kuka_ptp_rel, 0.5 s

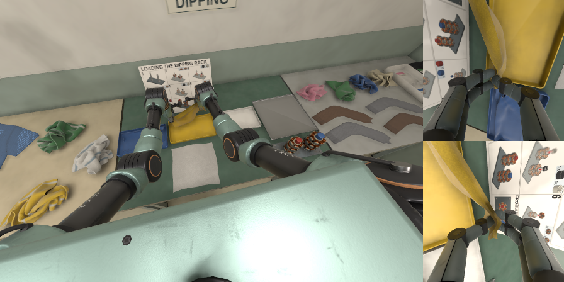R joints 41 -14 47 -13 -57 12, 735 -85 125, 53 6 -85, 85 -4 53, 0, tips 0 -5 142, 12 8 145, -12 8 145. L joints 41 -14 51 -10 -74 9, 679 88 115, 29 -7 -95, -96 -2 -29, 0, tips 0 5 142, 12 -6 144, -12 -6 144. Torso joints 825. Base. Camera 119 -15 769, 47 -11 -88, -23 -97 0

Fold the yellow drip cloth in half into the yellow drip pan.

R: PTP_REL {A1 0.15, A2 0.02, A3 -0.28, A4 0.01, A5 0.12, A6 0.05}
L: PTP_REL {A1 -0.07, A2 0.11, A3 0.10, A4 0.10, A5 -0.01, A6 -0.09}
